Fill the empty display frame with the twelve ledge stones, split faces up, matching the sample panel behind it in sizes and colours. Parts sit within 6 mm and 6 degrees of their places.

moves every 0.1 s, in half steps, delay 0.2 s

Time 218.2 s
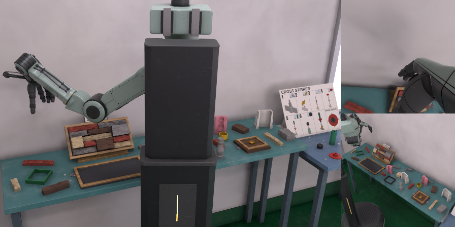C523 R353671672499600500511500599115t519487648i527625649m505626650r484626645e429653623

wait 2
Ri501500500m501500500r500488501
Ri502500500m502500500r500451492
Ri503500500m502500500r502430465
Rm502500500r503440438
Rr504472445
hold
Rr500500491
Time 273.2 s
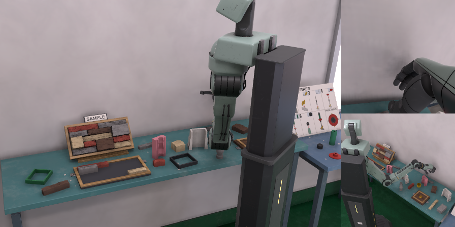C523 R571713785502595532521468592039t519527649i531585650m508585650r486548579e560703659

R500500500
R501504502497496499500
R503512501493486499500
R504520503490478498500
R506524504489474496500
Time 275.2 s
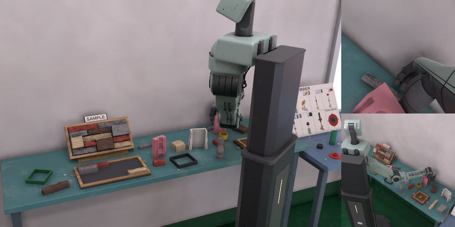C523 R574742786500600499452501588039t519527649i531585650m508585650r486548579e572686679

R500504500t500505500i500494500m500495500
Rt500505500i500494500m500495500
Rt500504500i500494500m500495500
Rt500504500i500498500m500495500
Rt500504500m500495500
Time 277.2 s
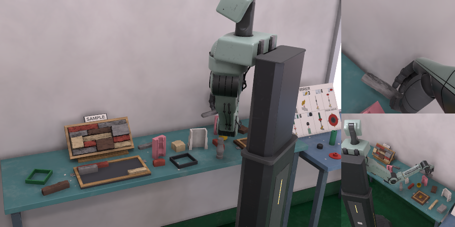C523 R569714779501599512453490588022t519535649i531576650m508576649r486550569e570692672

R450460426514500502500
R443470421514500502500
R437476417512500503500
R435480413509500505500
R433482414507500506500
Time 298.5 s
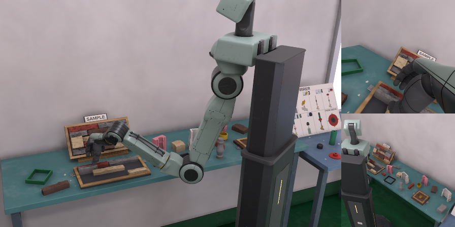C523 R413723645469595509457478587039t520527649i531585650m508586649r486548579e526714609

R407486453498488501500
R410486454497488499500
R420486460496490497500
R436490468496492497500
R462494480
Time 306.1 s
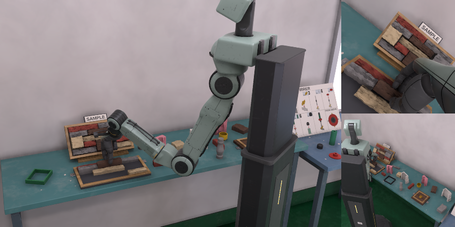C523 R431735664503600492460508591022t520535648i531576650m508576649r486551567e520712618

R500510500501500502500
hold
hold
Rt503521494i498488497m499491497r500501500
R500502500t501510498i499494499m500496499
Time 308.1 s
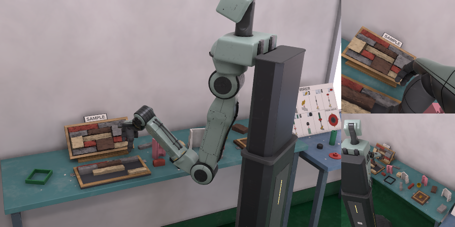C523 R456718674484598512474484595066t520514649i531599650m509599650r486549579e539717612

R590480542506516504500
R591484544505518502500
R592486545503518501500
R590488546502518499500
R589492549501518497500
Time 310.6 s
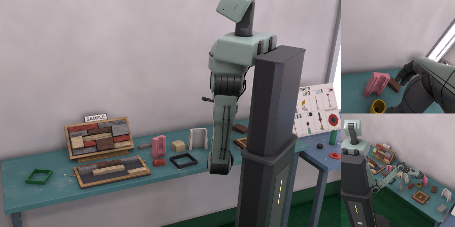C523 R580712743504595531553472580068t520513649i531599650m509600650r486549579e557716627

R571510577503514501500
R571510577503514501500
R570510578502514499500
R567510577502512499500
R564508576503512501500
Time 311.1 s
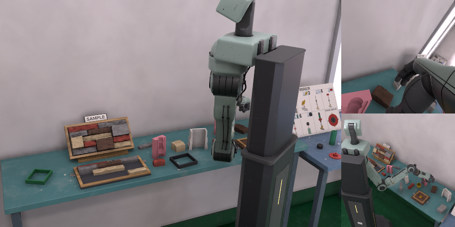C523 R600715763507595531564472572068t520513649i531599650m509600650r486549579e563710645

R556508567503512501500
R544506552500510500500
R523504531
R505500511
R498500501502500499500
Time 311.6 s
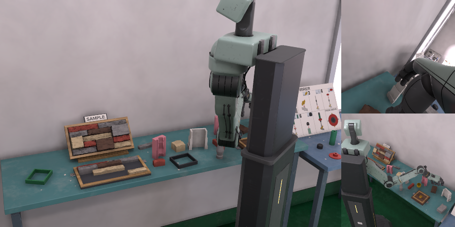C523 R615717780509595530571473565068t520513649i531599650m509600650r486549579e570701661

hold
R498502501500500500500
R490516502490500502500
R481532502479500508500
R474542501471500509500
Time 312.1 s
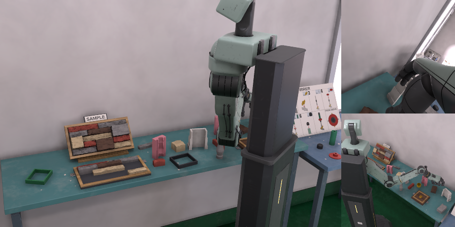C523 R615718781509595530571473565068t520513649i531599650m509600650r486549579e570700662

R471550500467500509500
R476558500471500509500
R482564500478500506500
R491556500488500503500
R497542499t500501500i500499500m499498500
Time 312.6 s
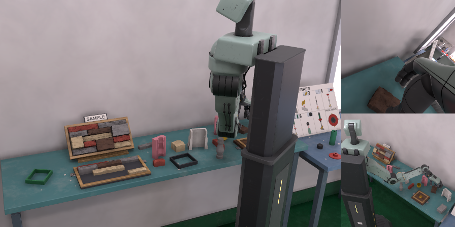C523 R608732780501600503572497569068t520513649i531599650m509600650r486549579e570694671

R500524500t500504500i500498500
R500512500t500502500m500499500
R500504500500500500500t500505500i500496500m500497500
R499504498t500505500i500495500m500495500
Ri500495500
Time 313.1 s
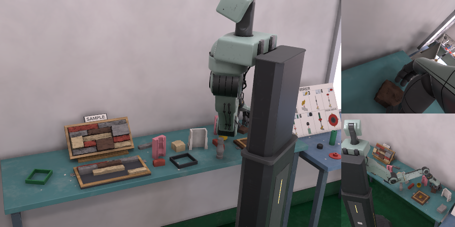C523 R607740780500600500572500569064t520515649i531598650m508598650r486549579e569693672

Rt500499500i500495500m500495500
Ri500495500m500495500
Ri500501500m500495500
Ri500501500m500495500
Rt500506500i500498500m500499500
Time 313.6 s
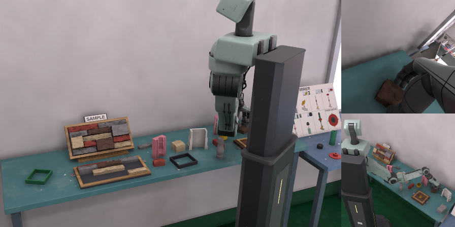C523 R607741780500600500572500569055t520516649i531591650m508591650r486549579e569693672

Rt500515498i499492499m500495498r500500497
Rt501524496i499489498m500492497
R500496500t501523496i499489498m500490497r500500496
R500478500502500499500t501524496i499488498m500488497r500500497
R500452500504500498500r500500497
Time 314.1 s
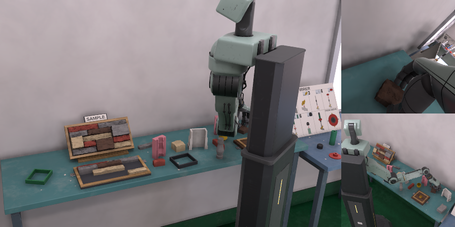C523 R607741780500600500572500569051t520519648i531590650m508590649r486549577e569693672

R496428495505500497500r500500497
R490410489508498498500r500501497
R481402482510496498500
R470400474510494498500t502524496m499488497r500501497
R454410462512490497500
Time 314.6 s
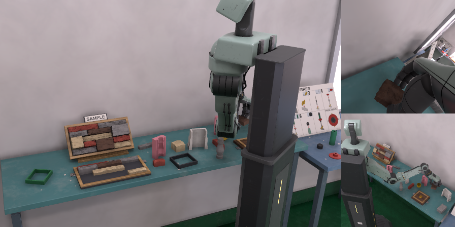C523 R606724778502600506572495570051t519519648i531589650m508589649r486549572e569694671

R442424452515488495500r500501497
R431440442516486497500
R424454436516484497500
R419466434514482496500r500501499
R416474433512482497500
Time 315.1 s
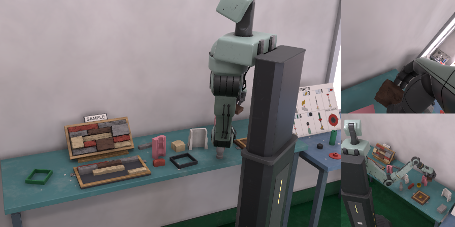C523 R591703766504598521563481575051t519519649i531589650m508589650r486551568e563701661

R414480434510482498500
R413484437508480498500
R412486440506480499500
R410490440503480501500
R408494441501480502500
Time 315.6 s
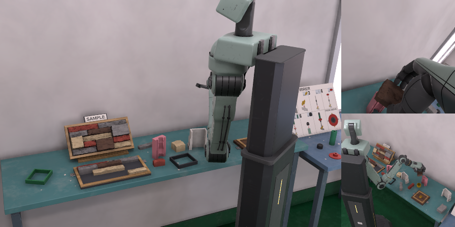C523 R568697749503595532549470582051t519519649i531589650m508589650r486552567e555711643

R409496443501480502500
R408496444499480503500
R408498444496480502500
R408500446496480502500
R408500446497480504500
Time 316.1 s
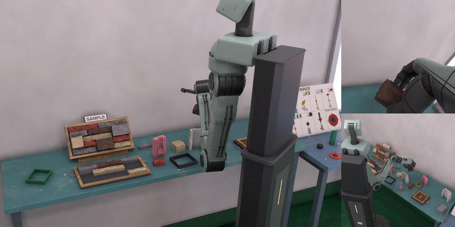C523 R542695733497594533533469589051t519519649i531589650m508589650r486552567e550715630

R408500444497482504500
R408498444497482504500
R407500442497480504500
R409500443496480502500
R409498443497480504500
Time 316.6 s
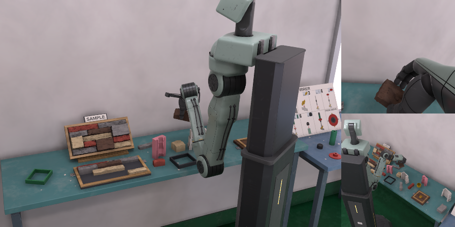C523 R517695718490595531518471594051t519519649i531589650m508589650r486552567e547717623

R409498443497482504500
R408500441497482504500
R408502439497482504500
R411502438496482502500
R415504436496482500500
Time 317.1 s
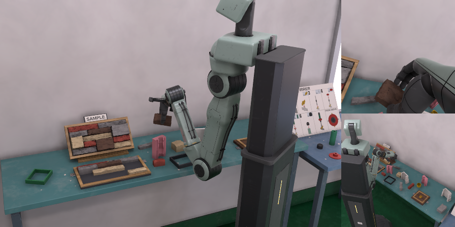C523 R492695701484595527502473596051t519519649i531589650m508589650r486552567e543717618

R416506433496482500500
R419508430495480498500
R423512426496480495500
R426516422497482493500
R430518420496482491500
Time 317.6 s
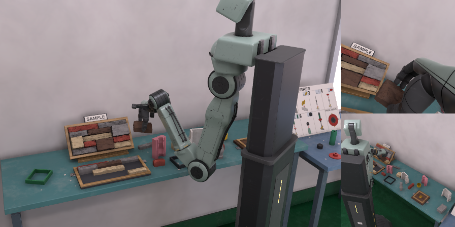C523 R469697682481596521485476596051t519519649i531589650m508589650r486552567e537716616

R435522418495482489500
R441532417494484487500
R445542420495484489500
R452556430498486490500
R460572439498488490500
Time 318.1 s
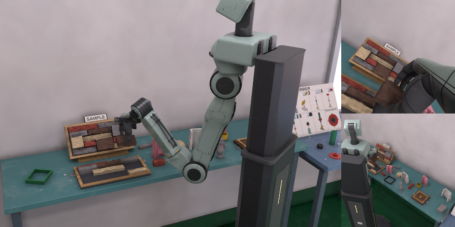C523 R451705660489598516468482593051t519519649i531589650m508589650r486552567e531715612

R473582457497490493500
R484584475496494497500
R492572488
R498552496
R502528499
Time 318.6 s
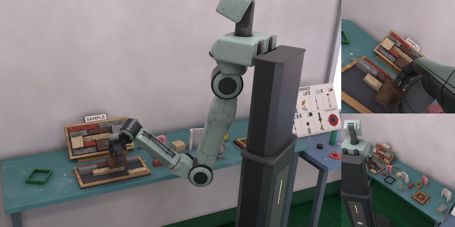C523 R442726647495599513459486590051t520519649i531589650m508589650r486552567e535716608

hold
hold
hold
R501498502499500498500
R499502503492500497500
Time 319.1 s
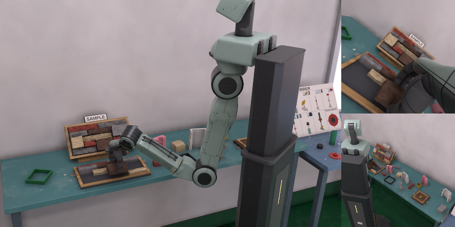C523 R442731647494599513459486590051t520519649i531589650m508589650r486552567e539717607

R496506506486500493500
R497508508483502492500
R496506506484502494500
R499508503
R501508502
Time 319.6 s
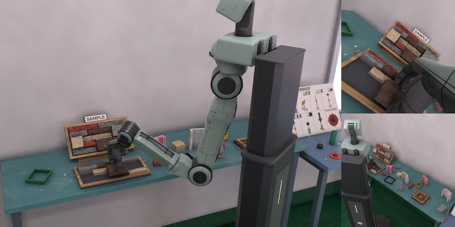C523 R442733647499600502459498591051t520519649i531589650m508589650r486552567e535716609

R504508503500500500500
R503506505
R502506504
R503504501
R502504499
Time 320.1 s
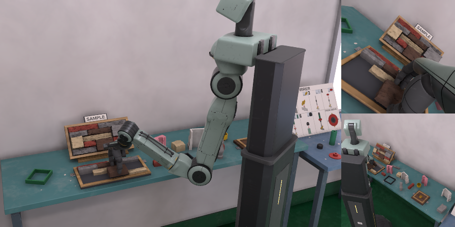C523 R442736648500600500459500591051t520519649i531589650m508589650r486552567e535716609

R502506499
R502506499
R500502500
hold
hold
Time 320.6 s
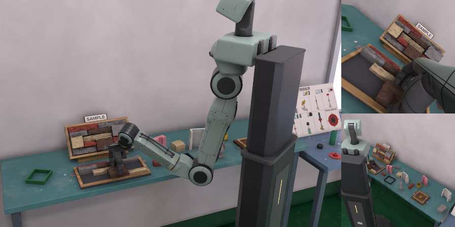C523 R443738648500600500459500591051t520519649i531589650m508589650r486552567e536717609

Rt502522497i499490499m500490498
R500502500t501510499i500495499m500495499
Rt500499500i500500499m500499500
Ri500500499m500500499
Ri500501500m500501500
R500494500t500501500m500501500
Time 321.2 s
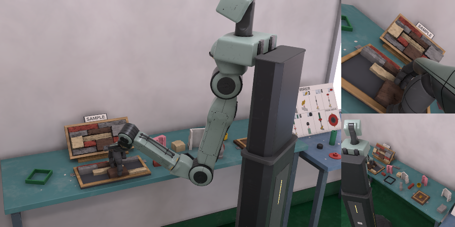C523 R443738648500600500459500591054t520517649i531590649m508590650r486552567e536717609

R503470501501500502500t500499500i500502501m500502500
R504442503503500505500t500495500i500506501m500507500r500499502
R509422514505500511500i500508500m500508500r500498506
R514412529509498515500t500497500r500497508
R524422551513496518500m500503500r500498508
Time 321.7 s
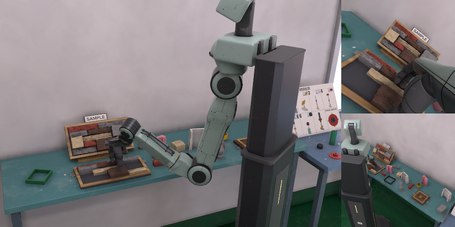C523 R443729649496600502459497591061t520514649i531594650m508595650r486551569e535716609

R531442572514496520500t500501500r500499506
R537462584516496519500
R539476592517496517500r500500502
R540486594516494510500
R538490595513494505500
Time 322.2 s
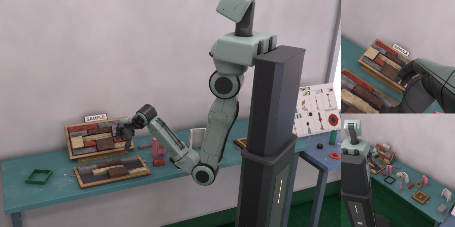C523 R450712667479597513458478588067t520513649i531599650m508599650r486548579e540717611

R537496598512496501500
R538500599510498498500
R537500598509498496500
R537502598508496494500
R537502598508496494500
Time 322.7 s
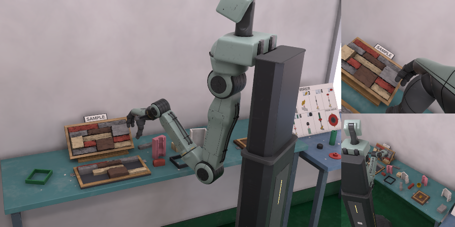C523 R460710695476594522454469583067t520513649i531599650m508599650r486548579e545718614

R535502598506496493500
R534510597506496493500
R533522589504496494500
R524540561503498496500
R513550533503500496500
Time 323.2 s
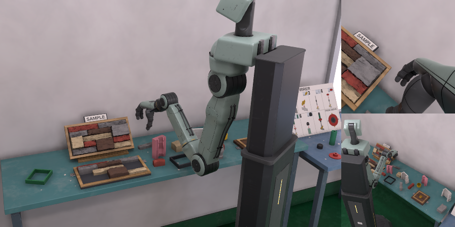C523 R471712722480595526448468579067t520513649i531599650m508599650r486548579e541716625

R506536513
R501512502
hold
hold
R499504498497500499500t500502500i500498500m500498500
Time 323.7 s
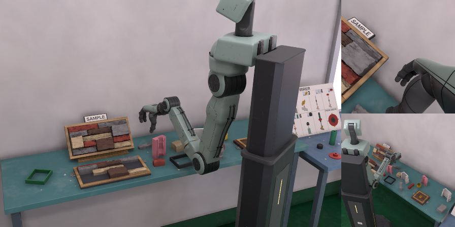C523 R473719729482595527447468578067t520513649i531599650m508599650r486548579e542715627

R499508498496500497500t500505500i500494500m500495500
R501510497494500496500t500509500i500491500m500492500
R501510497494500496500t500511500i500490500m500490500
R501508497494500496500t500501500i500499500m500499500
R500508496494500496500t500508499i499496500m500496499r500500499
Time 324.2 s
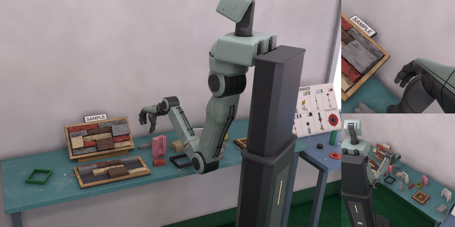C523 R473721728484596523446472580054t520519649i531592650m508593650r486548579e542715628

R499508498496500495500t499500500i500498500m500498500r500500501
R501512497493500494500t500504500i500496500m500495500
R501528493484500490500i500499500m500499500r500500501
R501546488475500485500t501512498i499495499m500495499r500501497
R501560488475500485500t500502500i500499500m500498500r500500499
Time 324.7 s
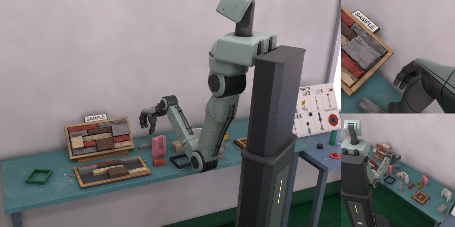C523 R474725727489598517445480581042t519525649i531587650m508587650r486548580e540715630

R501564493481500487500t500505499i500497500m500497500
R502558495489500492500t499496501i501501501m500501501r500500502
R501544497t500498501m500499501r500500501
R499526498t500500501i500500501m500499500
R499512498t500501500i500498500
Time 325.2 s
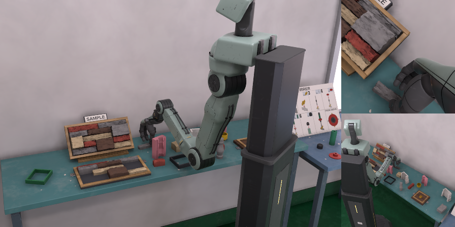C523 R475741724500600500444500583035t520530648i531584650m508584650r486548579e538713633

R500506500t500505500i500494500m500496500
Rt500505500i500493500m500495500
Rt500505500i500494500m500495500
Rt500505500i500493500m500495500
Rt500499500i500498499m500495500
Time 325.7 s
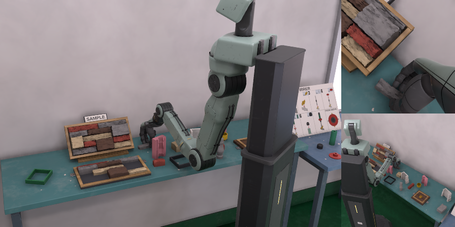C523 R475744724500600500444500583027t520533649i531579650m508579650r486548580e538714632

Rt500505499i499496499m500498499
Rt501514496i499493498m500496498r500500497
Rt502524493i498490497m500493496r500500496
Rt503524492i498488496m499491496
Rt503524493i498487496m499489496r500500497
